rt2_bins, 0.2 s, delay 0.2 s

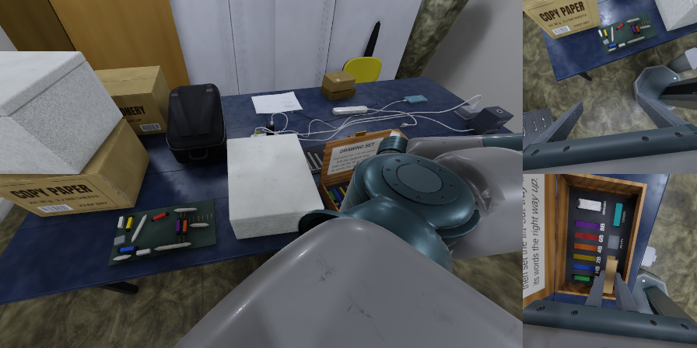R 115 -555 826, 0 0 -100, -88 48 0, 21. L 372 414 1114, 21 -22 -95, -71 -70 0, 128. Base. Head -45 52. Camera 104 -53 1449, 44 -44 -78, -70 -71 0

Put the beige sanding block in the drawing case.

0 129 128 111 128 128 128 218 128 128 128 128 128 128 0 128 128 128 128 128
